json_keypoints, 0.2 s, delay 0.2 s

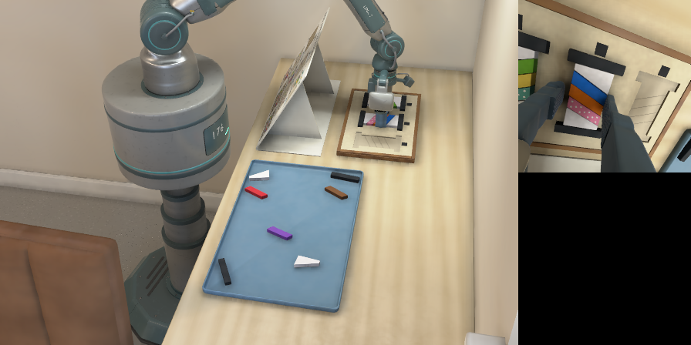R 553 291 813, 2 -11 -99, 19 -98 11, 61. Base. Camera 958 -1368 1992, -35 70 -63, 91 41 -5
{"arm": {"points": [550.4, 303.9, 932.3, 545.6, 330.3, 808.5, 560.9, 250.9, 817.7]}, "base": [0.0, 0.0, 0.000]}

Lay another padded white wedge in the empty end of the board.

{"arm": {"points": [549.4, 284.9, 963.6, 546.1, 311.5, 839.7, 557.3, 231.5, 848.9]}, "base": [0.0, 0.2, 0.000]}
